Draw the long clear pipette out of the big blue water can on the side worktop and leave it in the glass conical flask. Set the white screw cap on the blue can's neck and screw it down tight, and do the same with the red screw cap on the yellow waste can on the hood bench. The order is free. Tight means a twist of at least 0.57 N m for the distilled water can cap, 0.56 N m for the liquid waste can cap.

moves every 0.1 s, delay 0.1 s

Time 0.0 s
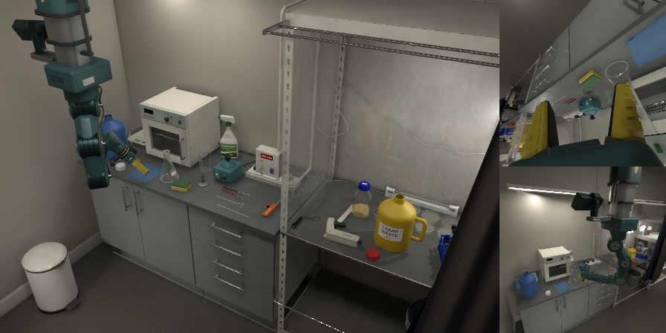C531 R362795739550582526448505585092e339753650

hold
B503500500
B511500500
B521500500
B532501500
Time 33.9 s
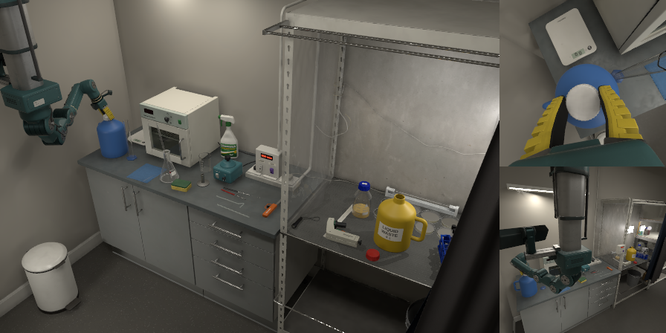C531 R285783868527593526569500428053e258742781

R501508498499521500500
R500508498499512500500
hold
R500508498
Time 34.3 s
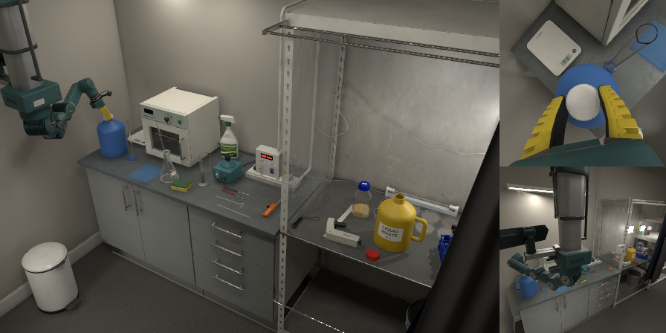C531 R285783868533593516543500410053e256737785

hold
R500507498499500500523
R500505499
R500501500
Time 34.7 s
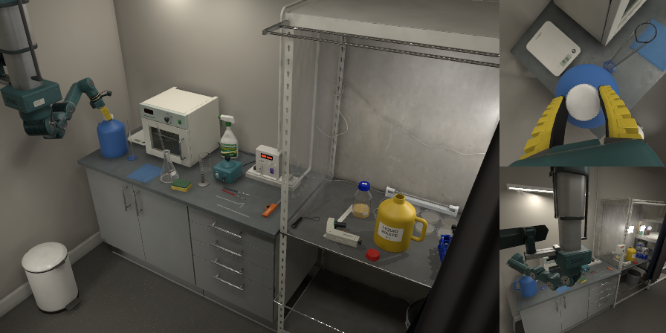C531 R285783868533593516543500410055e256737785

R500494502
R500497501501499500500
R500500500501491500500
R500501500500480500500
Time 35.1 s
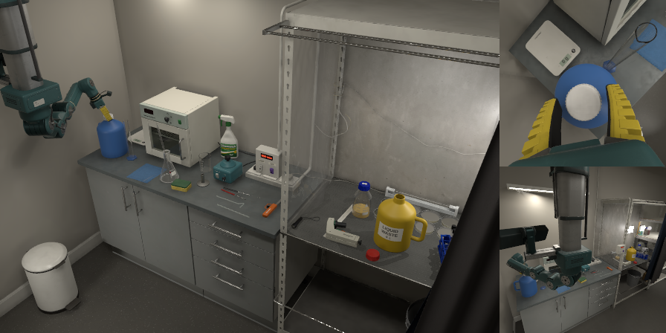C531 R285783868533593517545500411074e256738784

R500501500500466500500
R500500501500455500500
R499500501500450499500
R499500501500449499500
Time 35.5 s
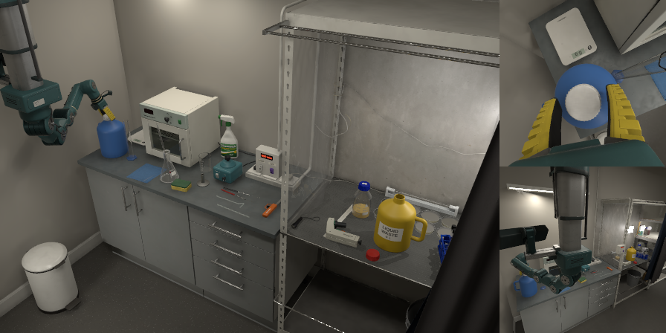C531 R285783868519593532585500448074e260745777

R499500500500449500500
R499500500500449500500
R499499500500449500500
R498500500499449500500
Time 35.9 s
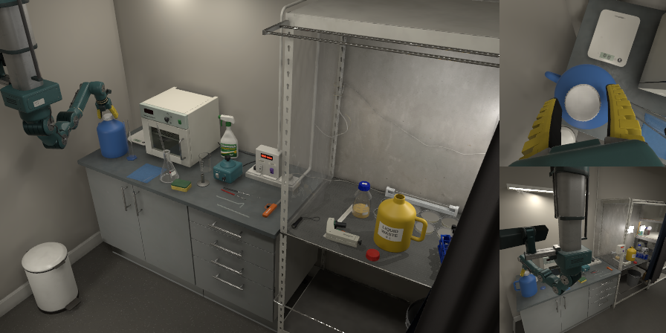C531 R284783868492593537598499521074e267743777

R499500500499450500500
R499500499500451500500
R500499499500459500500
R500499499500469500460
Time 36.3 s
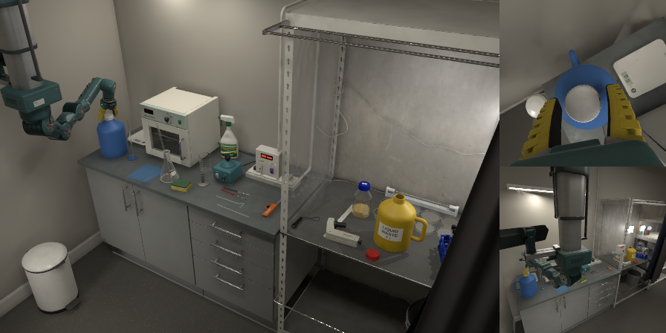C531 R284783868472593524564500577074e273734784

R500499499500483500460
R500500499500494500460
R500501500500499500460
R500500501500501500460
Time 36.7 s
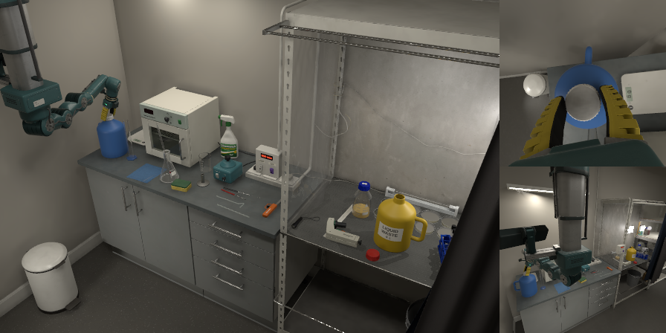C531 R284783867465593514539500592054e275726789

R500500501501501500490
R500500501501501500490
R500502501500506500490
R500503500500514500500
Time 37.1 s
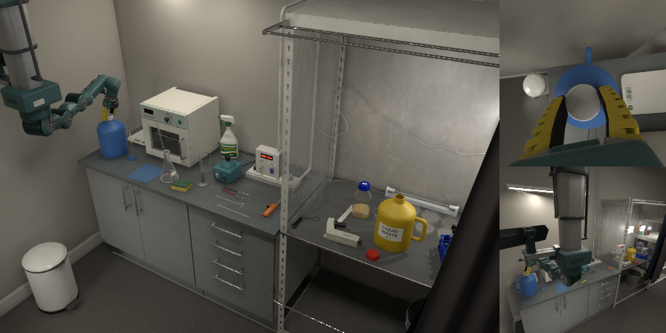C531 R284783867466593515540500592053e275726789

R500505500500523500500
R500507500499530500500
R500507500499534500500
R500507500499534500500
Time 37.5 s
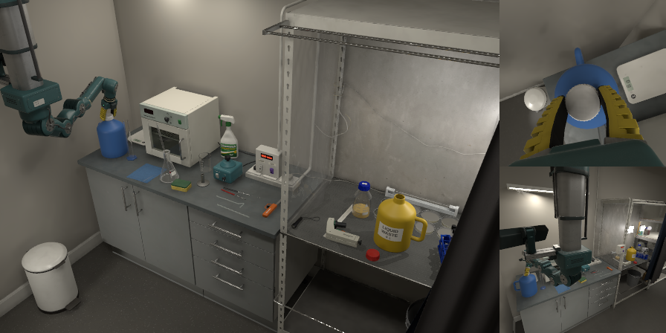C531 R284783868472593524566500575053e273733783

R500507500499534500500
R500507500500535500500
R500507499499535500500
R501507499499534500500
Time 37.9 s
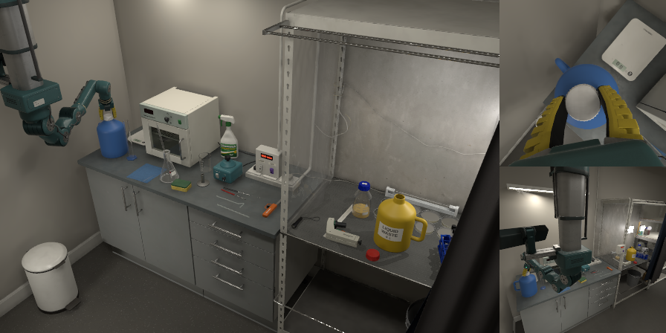C531 R284783868487593535594500533053e268741777

R501507499499534500500
R501507499499534500500
R501507499499534500500
R501507499499535500500
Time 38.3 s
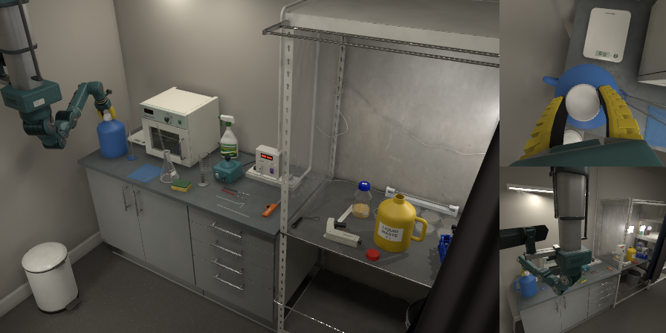C531 R285783868508593536597500477053e262744776

R501507499499535500500
R501507498499534500500
R501507498499534500500
R501507498499534500500
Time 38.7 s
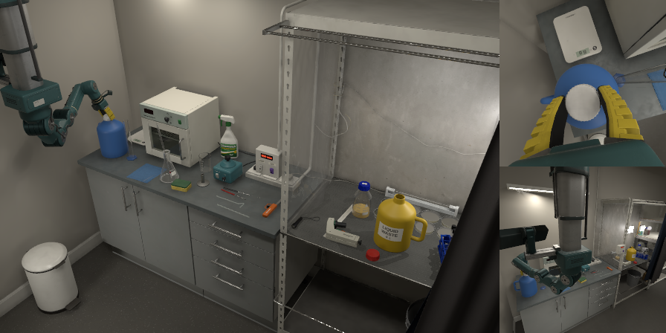C531 R285783868523593529578500437053e259742779

R500507498499528500500
R500507498499520500500
R500507498499512500500
hold
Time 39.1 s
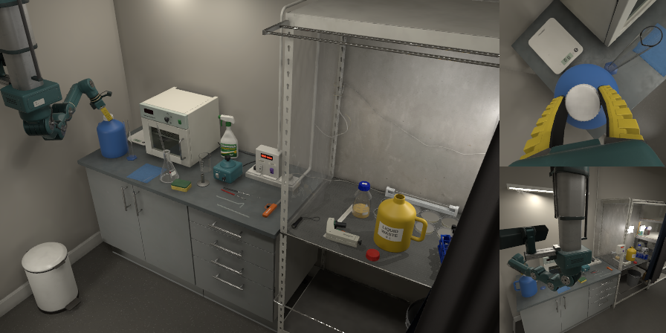C531 R285783867534593516545500411053e256736785

hold
R500503499500500500517
R500501500
R500498501
